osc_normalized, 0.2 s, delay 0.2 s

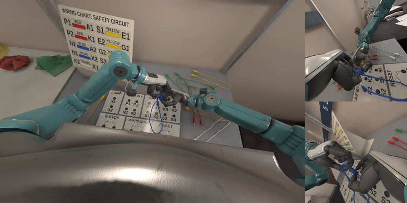R 321 9 996, -50 86 0, 80 46 -38, 10, tips 17 29 106, 18 64 107, 6 43 70. L 333 5 1016, -20 -22 -95, -53 85 -9, 0, tips 18 -39 106, 19 -57 108, 7 -44 63. Base. Camera 104 9 1424, 44 6 -90, 14 -99 0

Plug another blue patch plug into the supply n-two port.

[0.060, -0.109, 0.031, -0.017, -0.023, 0.006, 0.79, 0.000, 0.000, 0.000, 0.000, 0.000, 0.000, 0.000, 0.000, 0.000, 0.000, 0.000, 0.000, 0.000, 0.000, 0.000, 0.99, 0.000, 0.000, 0.000, 0.000, 0.000, 0.000, 0.000, 0.000, 0.000, 0.000, 0.000, 0.000]
